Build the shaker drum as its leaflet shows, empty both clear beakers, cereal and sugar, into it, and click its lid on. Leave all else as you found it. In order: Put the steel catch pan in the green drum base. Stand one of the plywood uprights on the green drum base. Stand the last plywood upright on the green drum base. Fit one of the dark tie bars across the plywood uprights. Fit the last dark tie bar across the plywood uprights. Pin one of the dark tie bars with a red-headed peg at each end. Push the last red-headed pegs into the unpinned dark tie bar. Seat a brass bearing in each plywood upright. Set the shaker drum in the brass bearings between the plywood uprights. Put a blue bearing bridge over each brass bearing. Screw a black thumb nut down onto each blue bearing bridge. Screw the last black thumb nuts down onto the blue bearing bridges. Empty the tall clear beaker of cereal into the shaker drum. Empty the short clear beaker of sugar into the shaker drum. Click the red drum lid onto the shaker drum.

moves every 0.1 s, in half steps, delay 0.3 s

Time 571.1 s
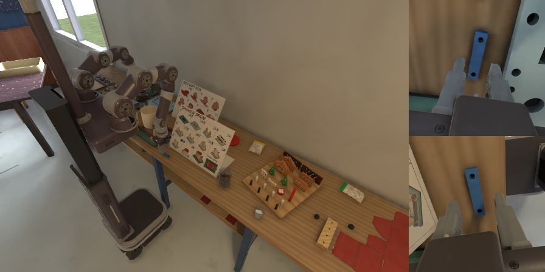C541 R438738487500600500439500421042e453616505 L380739607500600500568500573029e367618581

R499510496 L499510499
R500502497
hold
R499498499501500499460 L500498497500500500471
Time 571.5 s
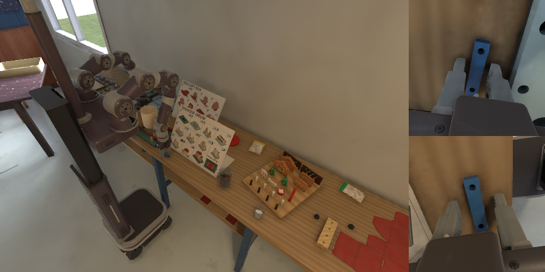C541 R438746488500600500439500421042e453624505 L380747607500600500568500573029e368625581

R499498499501500499460
R499500499500500500470
hold
hold
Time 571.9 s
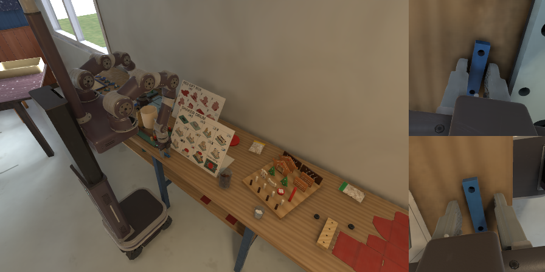C541 R438747487500600500439500421017e453625505 L380747607500600501568500573015e368626581

hold
R501478499 L499478499
R501452499 L500454497500502500500
R499426501500498500500 L501430489500510500500
R495406507500490500500 L503414476500520500500
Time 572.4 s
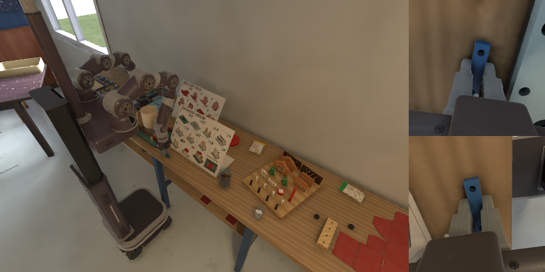C541 R438747488500600500439500421015e453625505 L380747607500600501568500573015e368626581

R490406528500468500500 L504416454499544501500
R485414553500442500500 L508424431499568501500
R482426570499426501500 L512430423499578501500
R478436578500418503500 L511434421497580500500
